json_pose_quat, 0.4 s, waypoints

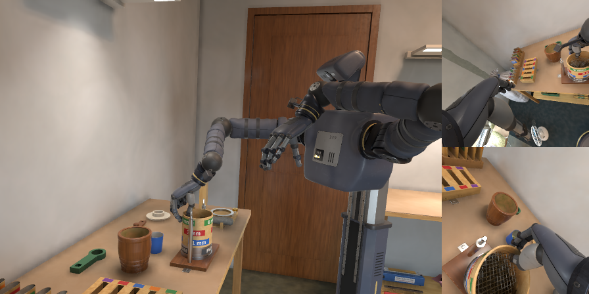R 577 -169 139, -5 1 -100, 94 -35 -5, 3, tips 15 37 124, 24 56 125, 6 54 125, -10 44 55, -22 42 50. L 401 144 382, 0 0 -100, -100 0 0, 96, tips 15 12 123, 21 -106 124, 4 -106 125, -13 -107 122, -28 -104 102. Base. Camera 914 846 528, -42 -90 -12, -91 42 4
{"right": {"position": [0.577, -0.169, 0.139], "rotation": [0.017, -0.820, -0.571, 0.018], "gripper": 0.003, "thumb": [0.015, 0.037, 0.124], "index": [0.024, 0.056, 0.125], "middle": [0.006, 0.054, 0.125], "ring": [-0.010, 0.044, 0.055], "little": [-0.022, 0.042, 0.050]}, "left": {"position": [0.401, 0.144, 0.382], "rotation": [0.000, 0.708, -0.707, 0.000], "gripper": 0.096, "thumb": [0.015, 0.012, 0.123], "index": [0.021, -0.106, 0.124], "middle": [0.004, -0.106, 0.125], "ring": [-0.013, -0.107, 0.122], "little": [-0.028, -0.104, 0.102]}, "base": [0.000, 0.000, 0.000]}

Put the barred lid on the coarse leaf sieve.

{"right": {"position": [0.582, -0.181, 0.202], "rotation": [0.016, -0.823, -0.568, 0.016], "gripper": 0.049, "thumb": [0.015, 0.014, 0.124], "index": [0.024, 0.079, 0.125], "middle": [0.006, 0.080, 0.125], "ring": [-0.010, 0.041, 0.061], "little": [-0.021, 0.039, 0.058]}, "left": {"position": [0.401, 0.143, 0.382], "rotation": [0.000, 0.708, -0.707, 0.001]}}
